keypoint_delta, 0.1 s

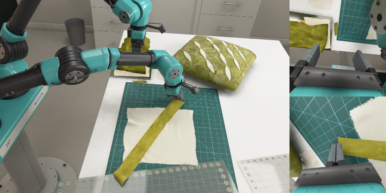R 179 770 876, 31 94 16, -39 28 -88, 1. L -10 597 1002, 0 100 0, -14 0 -99, 94. Camera 798, 2 66 75, 100 -3 0

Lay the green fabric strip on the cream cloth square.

R502500498502499499505497508 L500500500
